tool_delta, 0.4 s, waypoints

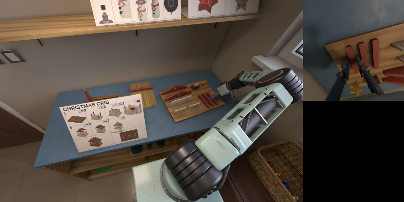R 485 722 618, -13 94 32, -93 0 -36, 26. Base. Head -14 51. Camera 769, 0 78 63, 100 0 0

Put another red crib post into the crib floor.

R500500501501500500474 B500500500 E500499
